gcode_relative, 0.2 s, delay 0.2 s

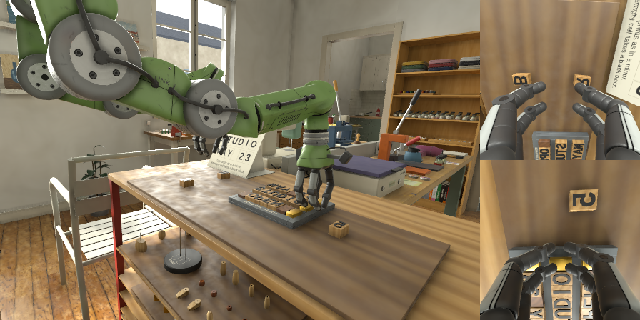R 586 -222 48, 3 -7 -100, -99 -10 -2, 11, tips 19 -14 147, 18 13 147, -18 16 145, -18 -13 145. L 530 193 118, 0 0 -100, 99 11 0, 43, tips 18 29 147, 18 -30 146, -18 -29 147, -18 29 146. Base. Camera 42 -614 285, 60 78 -20, 80 -60 3

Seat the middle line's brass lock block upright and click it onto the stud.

T1 G91 G1 X1.7 Y0.5 Z12.4 A0.0 B0.0 C0.0 S11.5
T1 M100 (ring) 0.0 -1.6 1.0
T2 G91 G1 X0.7 Y-0.1 Z-0.4
